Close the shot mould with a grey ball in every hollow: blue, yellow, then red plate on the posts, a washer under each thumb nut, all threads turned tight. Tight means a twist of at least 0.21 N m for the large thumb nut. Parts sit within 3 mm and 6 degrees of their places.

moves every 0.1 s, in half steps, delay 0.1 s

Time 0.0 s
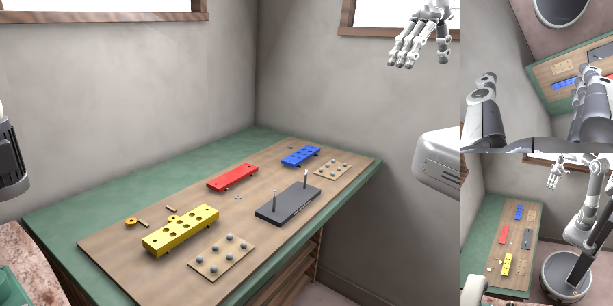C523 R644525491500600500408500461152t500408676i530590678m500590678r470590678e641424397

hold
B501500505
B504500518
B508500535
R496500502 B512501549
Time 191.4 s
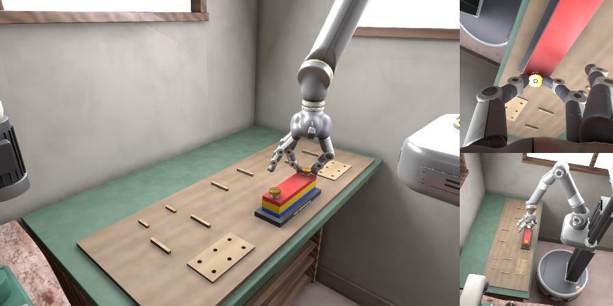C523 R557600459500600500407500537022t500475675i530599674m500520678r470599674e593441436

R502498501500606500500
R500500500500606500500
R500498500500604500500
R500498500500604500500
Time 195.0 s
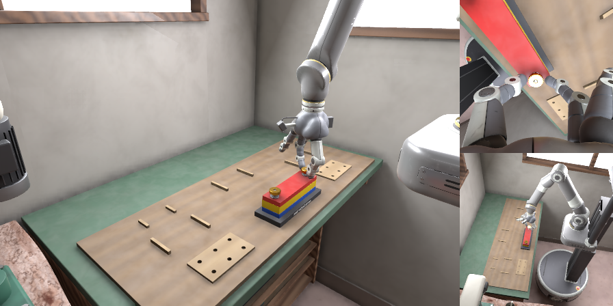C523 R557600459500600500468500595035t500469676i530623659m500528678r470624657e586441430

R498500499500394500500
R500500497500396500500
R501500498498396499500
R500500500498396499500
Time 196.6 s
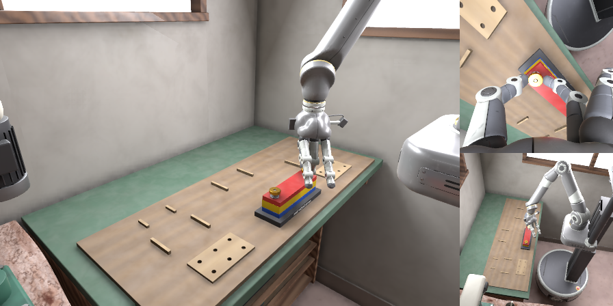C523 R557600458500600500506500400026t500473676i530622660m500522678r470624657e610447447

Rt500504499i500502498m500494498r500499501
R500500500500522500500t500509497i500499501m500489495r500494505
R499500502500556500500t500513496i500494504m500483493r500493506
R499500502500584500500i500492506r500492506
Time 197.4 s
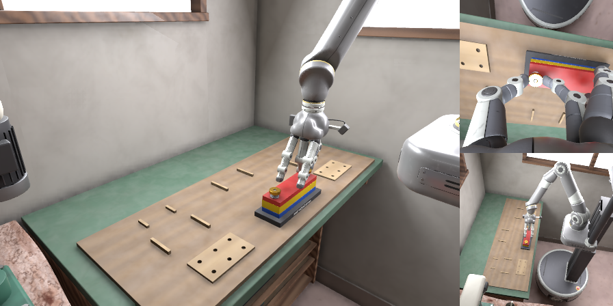C523 R557600459500600500434500425022t500474675i530612667m500520678r470613666e603445443

R500500500500604500500i500492505r500492505
R500500500500604500500i500492505r500492505
R500498500500606500500i500494503r500492504
R502500501500606500500r500493503
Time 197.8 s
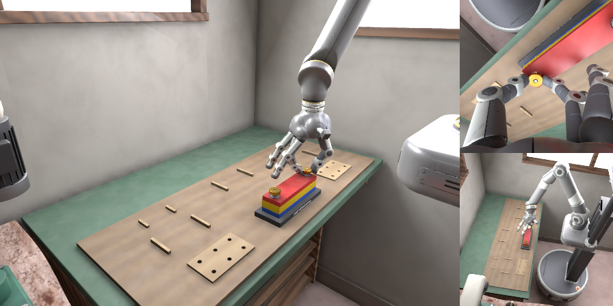C523 R557600459500600500400500507022t500474675i530601674m500520678r470602673e595442437

R502500501500604500500
R500498500500604500500i500497501r500496502
R500500500500606500500
R500500500500606500500
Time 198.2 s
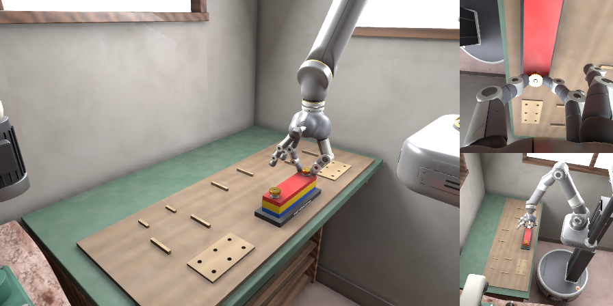C523 R557600459500600500429500571022t500474675i530597675m500520678r470596675e590441433

R500498500500604500500
R501500498500604500500
R501500498500604500500
R501498498500604500500e477498481
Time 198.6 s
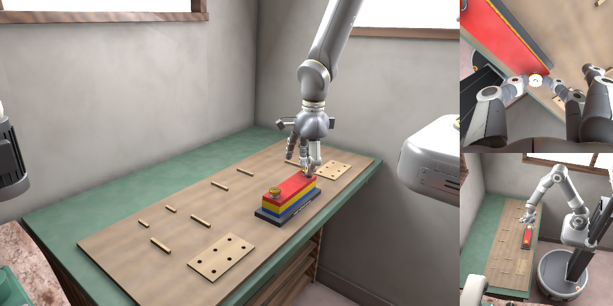C523 R557600459500600500503500600022t500474675i530595676m500520678r470594677e584441428

R501500498500606500500
R501500498500606500500
R501498498500604500500
R501500498500604500500
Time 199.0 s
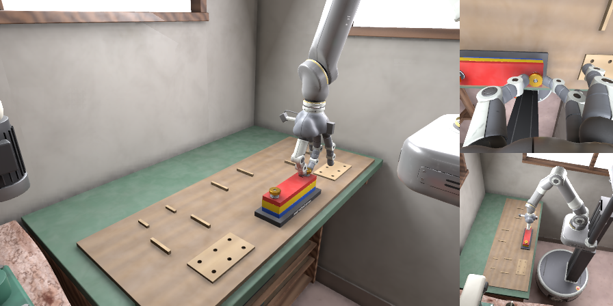C523 R558600459500600500575500566022t500475675i530595676m500520678r470594677e578441424

R500500500500604500500
R498498499500606500500
R498500499501606498500e470506473
R498500499501596498500t500505499m500491497
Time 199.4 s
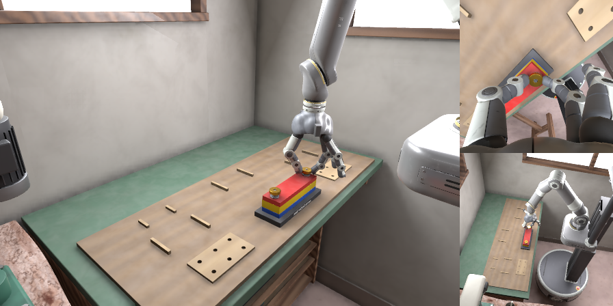C523 R558600459500600500600500491022t500475675i530595676m500520678r470594677e571442418

R500498500500580500500t500499500m500499500
R500500500500554500500t500498500m500501500
R500500500500524500500t500497500m500502500
Rt500496500m500503500
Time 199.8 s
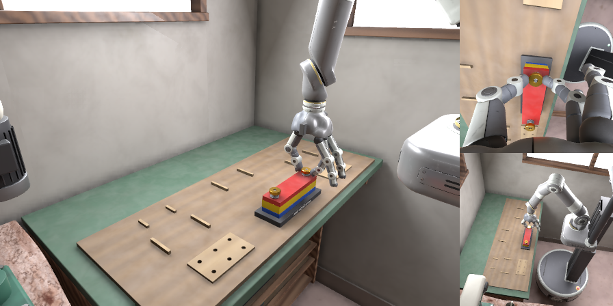C523 R557600459500600500575500434026t500473676i530595676m500522679r470594677e566443414

Rm500503500
Rt500499500i500502499m500503500r500502499
Ri500515492m500504500r500515492
R500500500500480500500i500517491r500520489
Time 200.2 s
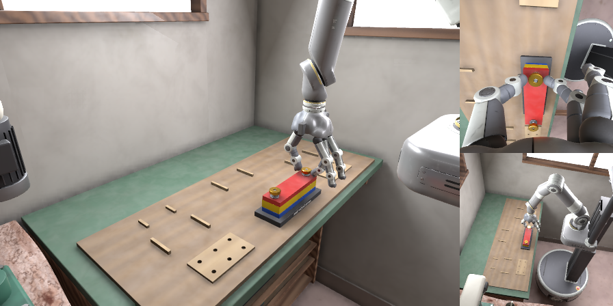C523 R557600459500600500575500433032t500470676i530596676m500525679r470594676e566443414

R500500500500444500500i500516490r500522486
R502500501500416500500i500514489r500516489
R502500501500402500500i500512490r500511492
R502500501500396500500i500509493r500506495
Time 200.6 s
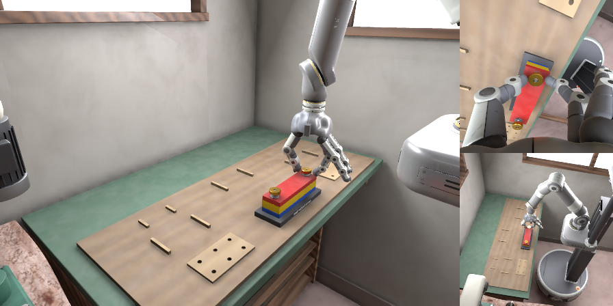C523 R558600459500600500594500466035t500470676i530615665m500528679r470618663e569442416

R500500503500394500500i500505496
R499498502500396500500r500502498
R499498502499396502500
R500500500499394502500r500503497
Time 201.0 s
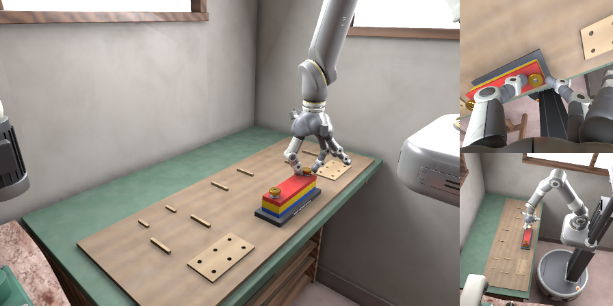C523 R558600459500600500590500544035t500470676i530624657m500528679r470622659e575441422

R500500500500396500500
R498500499500396500500
R497500500500396500500
R499500502500396500500
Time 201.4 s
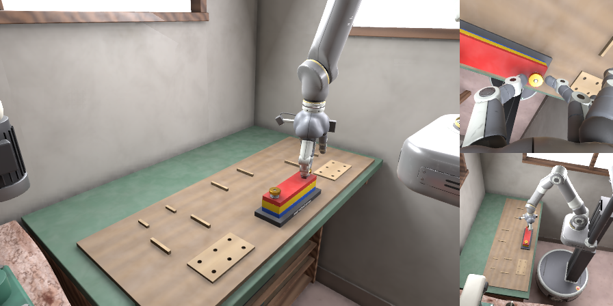C523 R557600459500600500529500596035t500470676i530624657m500528679r470622659e582440427

R500500500498396499500e534502528
R501500498498396499500
R500500500500396500500
R498500499500396500500
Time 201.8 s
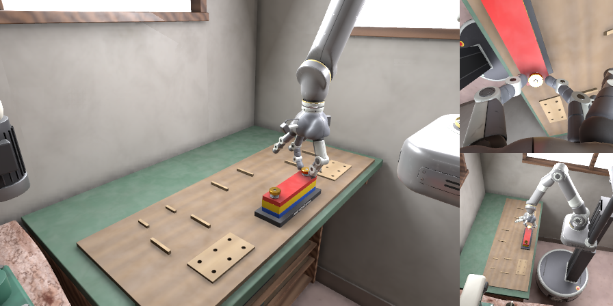C523 R557600459500600500450500587035t500470676i530624657m500528679r470622659e588441432

R498500499500396500500
R500500500500396500500
R501500498498394499500
R501500498498396499500
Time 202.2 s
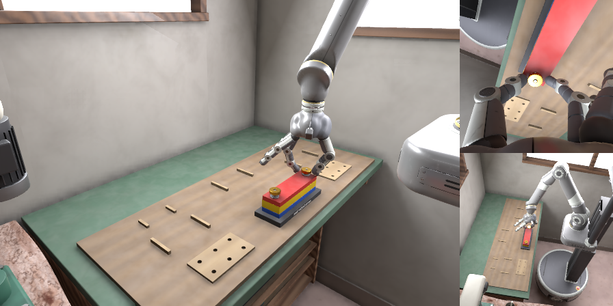C523 R557600459500600501403500523035t500470676i530624657m500528679r470622659e594442437

R500500500500396500500
R501500498500396500500
R501500498500396500500
R500500500500394500500
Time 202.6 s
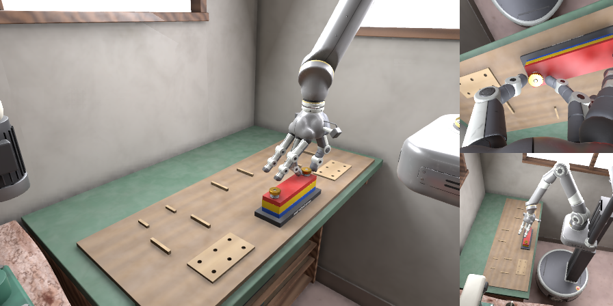C523 R557600458500600500416500445035t500470676i530624657m500528679r470622659e601444441

R500500500500394500500
R501500498500404500500t500504500m500494499r500503498
R501502498500420500500
R502500501500446500500t500504500m500494499e521510515
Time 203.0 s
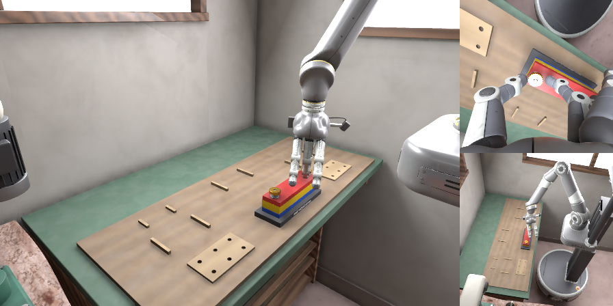C523 R557600458500600500481500402033t500471676i530624657m500527678r470623659e607446446

R500500500500476500500t500499500m500495500
Rm500496500
Rt500503499m500497499
Rt500508498i500495504m500491497r500495505
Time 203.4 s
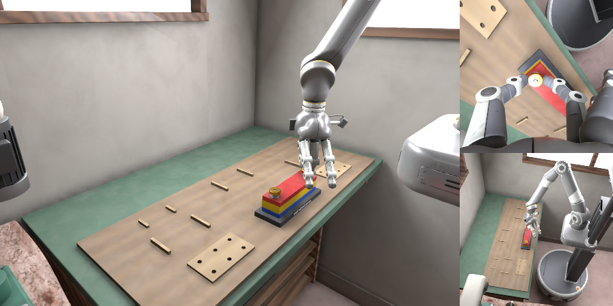C523 R557600458500600500506500400026t500471676i530624657m500521678r470624657e610448448

R500500503500520500500t500513496i500493506m500485494r500493506
R499500502500556500500i500492506m500484494r500493506
R500500500500584500500t500511497i500492506m500483494r500490508
R500498500500598500500i500492506r500493505
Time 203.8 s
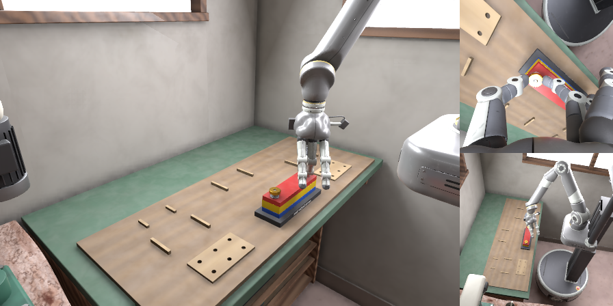C523 R557600458500600500486500401023t500474675i530618662m500520678r470616664e608447447

R500498500500604500500t500511497i500492505
R499500502500606500500i500492505r500497502
R499500502500606500500i500492505
R500498500500606500500i500492505
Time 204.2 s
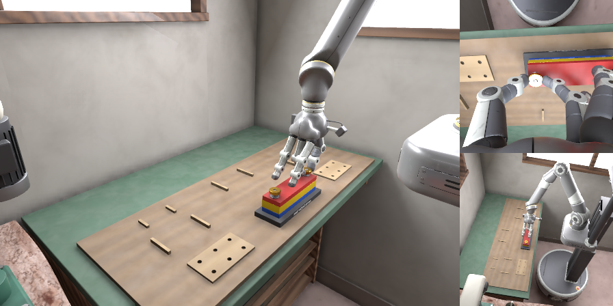C523 R557600459500600500420500440022t500474676i530608669m500520678r470606671e602444442

R500500500500606500500i500492504
R500500500500606500500i500491504
R500498500500604500500
R500500500500604500500
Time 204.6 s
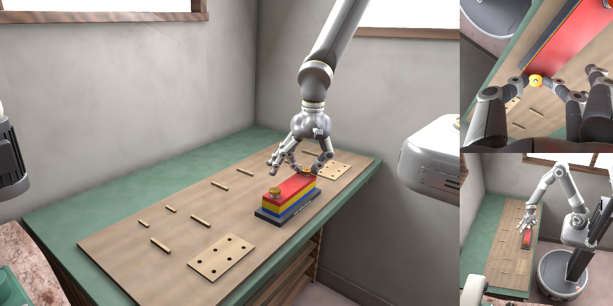C523 R557600459500600500402500518022t500474676i530598674m500520678r470606672e595442437

R502500501500604500500
R502498501500604500500
R500500500500606500500
R501500498500606500500
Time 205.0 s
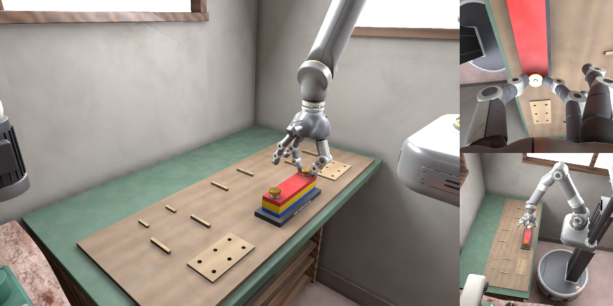C523 R557600459500600500454500589022t500474676i530595676m500520678r470606672e587441431

R501498498500604500500e480498481
R501500498500604500500
R501500498500606500500
R501500498500606500500
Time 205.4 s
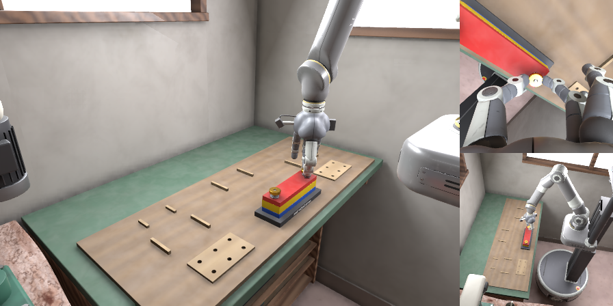C523 R557600459500600500523500597022t500475676i530595676m500520678r470606672e583441428

R501500498500604500500
R501500498500604500500
R501500498500606500500
R501500498500606500500
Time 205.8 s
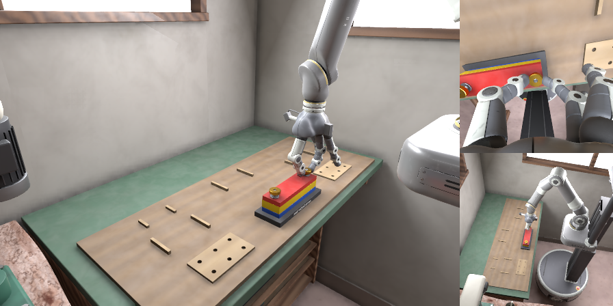C523 R558600459500600500587500550022t500475676i530595676m500520678r470606672e577441423

R500500500500604500500
R498498499501604498500e469506475
R498498499501596498500t500506498m500491497r500501499
R500500500500580500500t500500499m500499500r500501500
